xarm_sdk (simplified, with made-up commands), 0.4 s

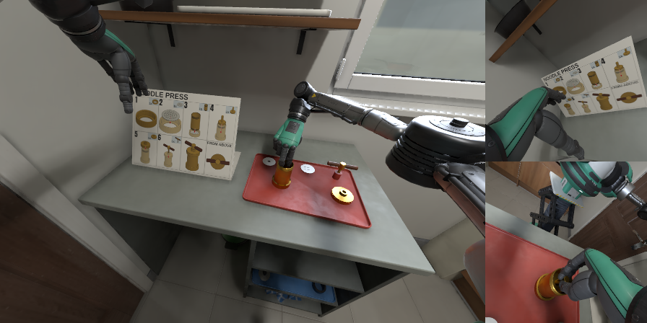R 547 -268 107, 1 2 -100, -75 67 1, 2, tips 14 38 124, 24 51 125, 6 59 125, -10 43 56, -22 41 51. L 589 138 318, 0 0 -100, -100 0 0, 96, tips 15 12 123, 21 -106 124, 4 -106 125, -13 -107 122, -28 -104 102. Base. Camera 162 -20 449, 75 -18 -63, -21 -98 3
right.set_servo_cartesian([547.0, -267.5, 107.3, 179.6, 0.9, -131.7])
right.set_gripper_position(19)
right.move_thumb(14.3, 37.8, 123.8)
right.move_index(23.5, 51.2, 125.1)
right.move_middle(5.9, 58.6, 125.1)
right.move_ring(-10.0, 43.1, 55.8)
right.move_little(-21.8, 41.3, 50.7)
left.set_servo_cartesian([589.3, 137.9, 317.8, 180.0, 0.0, -90.0])
left.set_gripper_position(850)
left.move_thumb(15.1, 12.0, 123.1)
left.move_index(21.1, -105.7, 124.2)
left.move_middle(4.0, -106.2, 125.3)
left.move_ring(-12.5, -106.9, 121.5)
left.move_little(-28.1, -104.4, 102.2)
base.move(0.0, 0.0, 0.0)

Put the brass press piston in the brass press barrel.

right.set_servo_cartesian([546.7, -267.7, 105.1, 179.7, 1.0, -131.7])
right.set_gripper_position(0)
right.move_thumb(16.3, 56.8, 116.8)
right.move_index(21.1, 42.5, 121.3)
right.move_middle(4.9, 44.6, 118.0)
right.move_ring(-10.2, 43.3, 55.7)
right.move_little(-21.4, 41.3, 50.7)
left.set_servo_cartesian([588.9, 138.2, 318.1, 180.0, 0.0, -90.0])
base.move(-0.1, 0.1, 0.0)
